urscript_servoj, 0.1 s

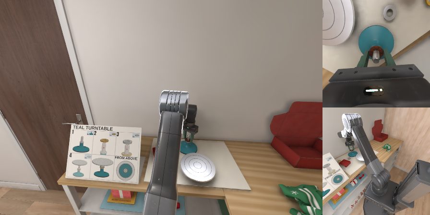R joints 20 49 60 0 71 30, 619 -269 990, 0 0 -100, 76 65 0, 43. Torso joints 478. Base. Camera -75 -10 1554, 91 -9 -41, -10 -100 0
servoj([0.3418, 0.8509, 1.0534, -0.0027, 1.2354, 0.5211])
rq_move(156)
set_torso([0.478])
set_base([0.000, 0.000, 0.0000])

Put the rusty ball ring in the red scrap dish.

servoj([0.3418, 0.8298, 1.0289, -0.0021, 1.2823, 0.5209])
rq_move(179)
set_base([0.000, 0.000, 0.0003])
